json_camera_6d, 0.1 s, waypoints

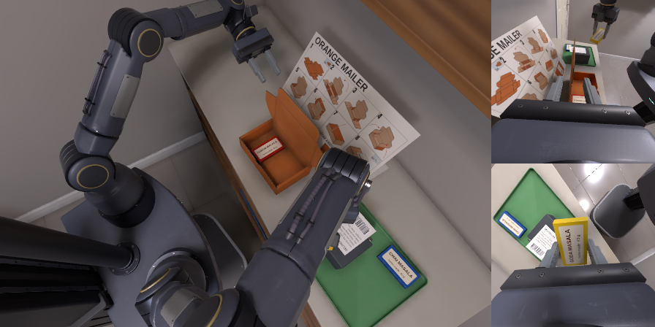R 172 146 637, 5 59 81, -99 -6 10, 54. L 69 -255 780, 51 86 -3, -85 49 -20, 40. Base. Camera 865, -6 -40 -91
{"right": {"position": [0.172, 0.146, 0.637], "rotation": [-0.106, 0.806, -0.583, -0.993, -0.057, 0.102], "gripper": 0.054}, "left": {"position": [0.069, -0.255, 0.780], "rotation": [0.156, -0.130, -0.979, -0.846, 0.495, -0.200], "gripper": 0.040}, "base": [0.000, 0.000, 0.000]}

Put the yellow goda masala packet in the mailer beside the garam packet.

{"right": {"position": [0.146, 0.103, 0.675], "rotation": [-0.328, 0.796, -0.508, -0.944, -0.250, 0.218], "gripper": 0.052}, "left": {"position": [0.069, -0.255, 0.780], "rotation": [0.154, -0.118, -0.981, -0.848, 0.493, -0.192], "gripper": 0.040}, "base": [0.000, 0.000, 0.000]}
